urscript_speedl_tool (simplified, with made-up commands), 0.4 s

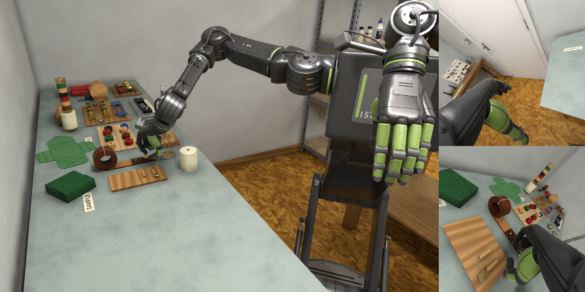R -218 493 888, 1 100 0, -77 0 64, 15, tips 17 26 106, 18 68 107, 6 44 74, -10 40 66, -22 39 60. L 268 251 458, 0 100 0, 32 0 95, 96, tips 15 12 123, 21 -106 124, 4 -106 125, -13 -107 122, -28 -104 102. Base. Camera 1400, 0 45 89, 100 -1 0

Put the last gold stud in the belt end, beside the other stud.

right: speedl(in_tool([0.052, -0.105, 0.015, 0.01, -0.01, -1.31]), a=5)
right: rq_move(214)
right: set_thumb([0.000, 0.000, 0.000])
right: set_index([0.000, 0.000, 0.000])
right: set_middle([0.000, 0.000, 0.000])
right: set_ring([0.000, 0.000, 0.000])
right: set_little([0.000, 0.000, 0.000])
left: speedl(in_tool([0.000, 0.000, 0.000, 0.00, 0.00, 0.00]), a=5)
left: rq_move(0)
left: set_thumb([0.000, 0.000, 0.000])
left: set_index([0.000, 0.000, 0.000])
left: set_middle([0.000, 0.000, 0.000])
left: set_ring([0.000, 0.000, 0.000])
left: set_little([0.000, 0.000, 0.000])
set_base([0.000, 0.000, 0.000])
